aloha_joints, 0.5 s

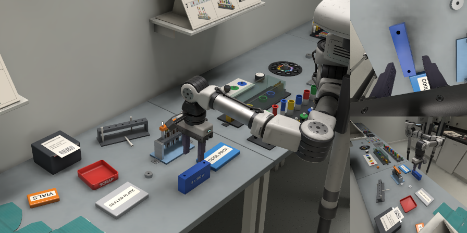R joints -116 86 82 111 -89 -98 -84, 465 408 111, 1 0 -100, 100 0 1, 48. Torso joints 670. Base. Camera -412 1424 1038, 59 -63 -51, -73 -68 0
[-2.027, 1.501, 1.433, 1.936, -1.553, -1.718, -1.471, 0.44, 0.670, 0.000, 0.000, 0.000]

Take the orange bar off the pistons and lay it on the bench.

[-1.803, 1.663, 1.385, 1.851, -1.711, -1.718, -1.636, 0.35, 0.668, 0.000, 0.000, 0.000]
